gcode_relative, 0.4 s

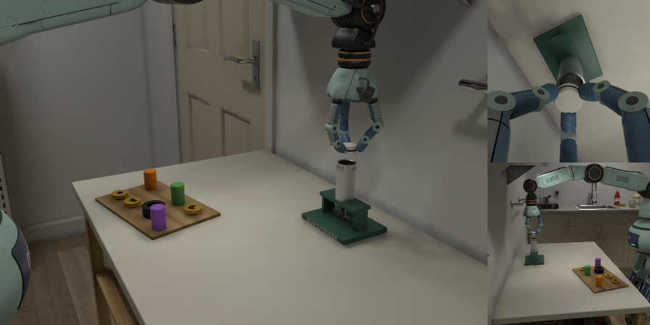R 702 -13 177, 1 0 -100, -55 83 0, 25, tips 0 -21 146, 18 10 146, -18 10 146. Base. Camera 64 -688 454, 48 81 -33, 86 -51 -1

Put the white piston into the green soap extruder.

G91 G1 X-1.7 Y1.1 Z-10.5 A-0.6 B-1.1 C0.0 S10.1
